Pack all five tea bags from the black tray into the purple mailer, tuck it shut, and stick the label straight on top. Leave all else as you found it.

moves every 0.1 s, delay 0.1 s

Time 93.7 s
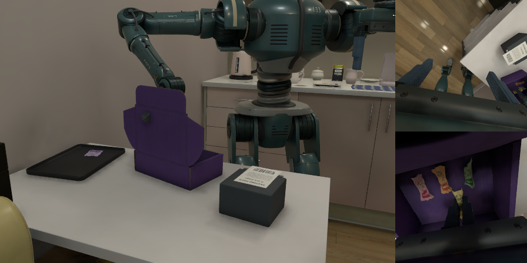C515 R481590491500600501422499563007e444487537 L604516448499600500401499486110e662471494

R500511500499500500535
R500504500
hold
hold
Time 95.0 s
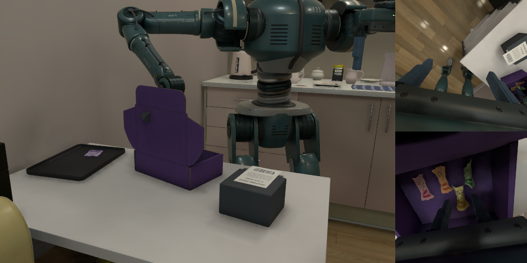C515 R480585491500600500422500563042e444487538 L604516448499600500401499486110e662471494

R481464510500495500500
R469472515500492500500e501476537
R459479519500489500500
R453487521500488500500
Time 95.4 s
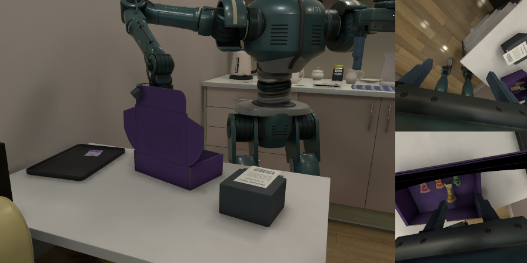C515 R470571496500600500417500555058e444476551 L604516448499600500401499486110e662471494

R451492523501488501500
R450497523501487501500
R450500523500487501500
R449502524500487501500e505495518
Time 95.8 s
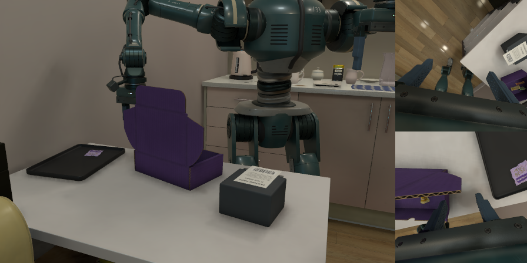C515 R450568505500600500408500539058e447467563 L604516448499600500401499486110e662471494

R449502524500487501500e503501514
R451506523500487501500e501505510
R452510522500487501500
R455514521500487501500
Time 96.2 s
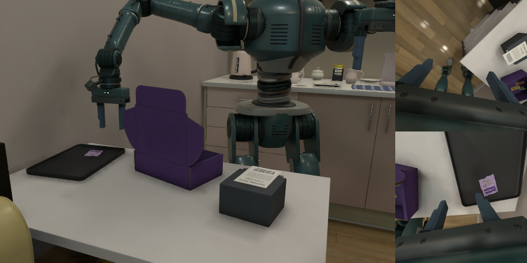C515 R428570516500600500402500521058e448467570 L604516448499600500401499486110e662471494

R460515519501488501500
R469513514501491501500
R480509510500494501500
R491504505
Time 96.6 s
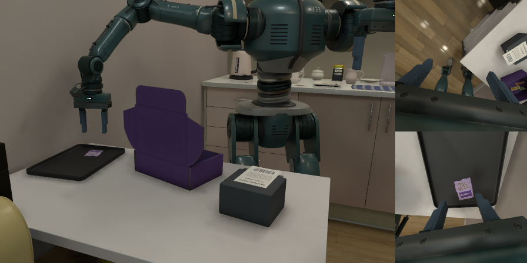C515 R413576523500600500400500507058e447472569 L604516448499600500401499486110e662471494

R497501501500499500500
hold
R500500500
hold
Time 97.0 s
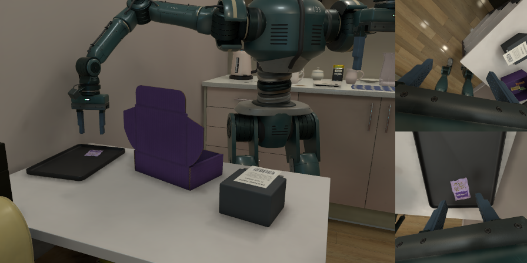C515 R412577524500600500400500505058e447473569 L604516448499600500401499486110e662471494

hold
hold
R500500501
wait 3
R500505500
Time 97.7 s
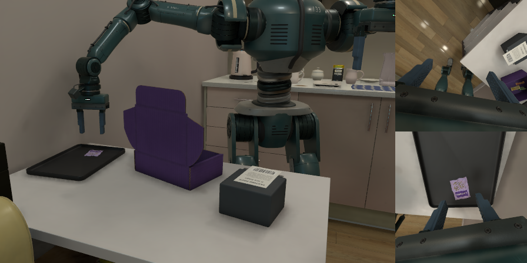C515 R412576524500600500400500505058e447473569 L604516448499600500401499486110e662471494

R501511500
R501519499
R501524499
R501526499500500501500
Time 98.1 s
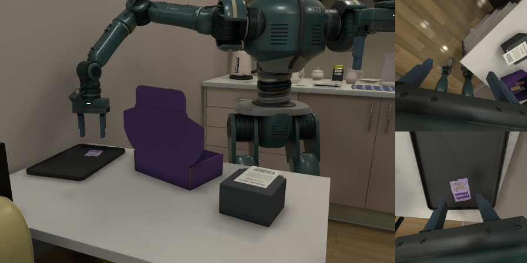C515 R412581524500600500400500505058e446475567 L604516448499600500401499486110e662471494

R500525500
R500521500
R500516500
R500510500
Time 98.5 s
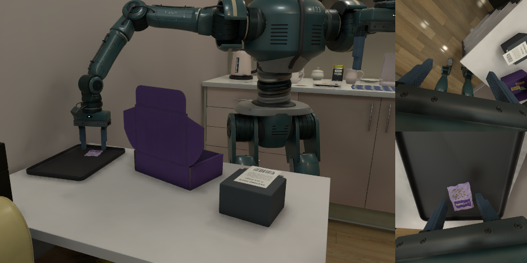C515 R412592524500600500400500505058e444480561 L604516448499600500401499486110e662471494

R500505500
R500502500
hold
hold
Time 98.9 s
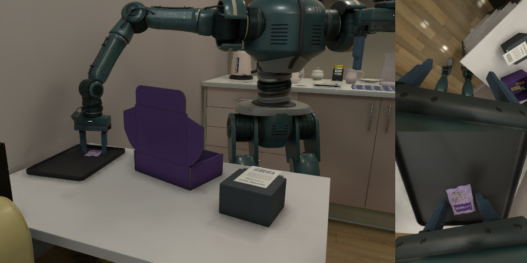C515 R412594524500600500400500505058e444481559 L604516448499600500401499486110e662471494

R500501500500499500463
hold
hold
hold
hold
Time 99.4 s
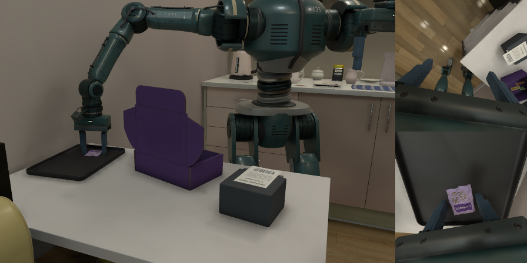C515 R412594524500600500400500504056e444481559 L604516448499600500401499486110e662471494

hold
hold
hold
hold
